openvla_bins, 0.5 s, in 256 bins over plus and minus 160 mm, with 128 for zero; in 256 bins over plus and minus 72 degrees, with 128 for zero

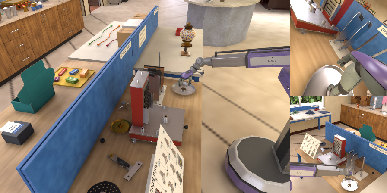R 336 -100 1705, -6 80 60, -97 10 -23, 66, tips 15 7 122, 23 88 123, 6 88 123, -8 31 78, -18 32 70. Base. Camera 1021, -1 -81 -59

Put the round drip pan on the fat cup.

135 125 167 127 127 123 182 128 128 128 128 128 128 128 128 128 128 128 128 128 128 128 128 128 128
